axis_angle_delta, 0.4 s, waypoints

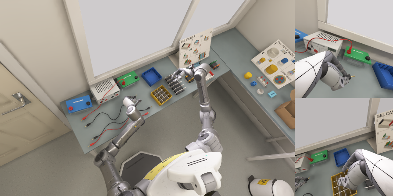R 556 -462 1025, -1 72 -70, 83 -39 -41, 10, tips 15 32 134, 16 69 135, 7 47 80, -11 43 72. L 619 -163 871, 20 -71 -67, -88 -43 20, 0, tips 17 -39 133, 18 -61 135, 7 -48 68, -11 -46 60. Base. Camera 238 218 2029, 25 -37 -89, -54 -82 18

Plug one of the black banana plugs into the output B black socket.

right position: 0.0 0.0 0.0; thumb: -0.1 0.0 0.0; index: 0.0 0.1 0.0; middle: 0.0 0.0 0.1; ring: 0.0 0.0 0.0
left position: 2.0 6.1 0.7; rotation: -0.25 0.30 0.92 26.1; thumb: 0.5 -3.5 -1.7; index: 0.6 3.4 -2.0; middle: 0.0 0.0 0.0; ring: 0.0 0.0 0.0
base: 0.0 0.0 0.0
